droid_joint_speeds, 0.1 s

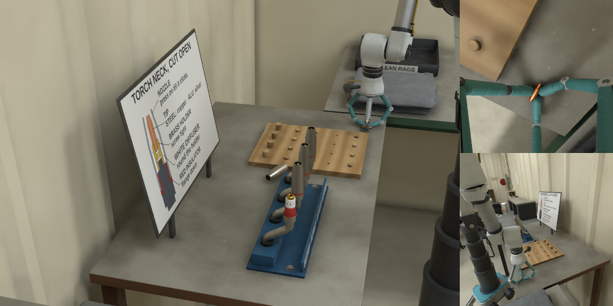R joints 56 117 -138 126 25 -24 164, 18 -533 -21, 0 0 -100, -47 -88 0, 10, tips 0 -12 166, 9 6 166, -9 6 166. Torso joints 452. Base. Camera 831 1052 869, -20 -86 -48, -97 24 -2

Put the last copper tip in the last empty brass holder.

[-0.15, 0.08, 0.17, 0.10, 0.08, -0.01, -0.07, 1.00, 0.000, 0.000, 0.000, 0.000, 0.000, 0.000, -0.008, -0.011, 0.006, 0.000, 0.000, 0.000, 0.00]
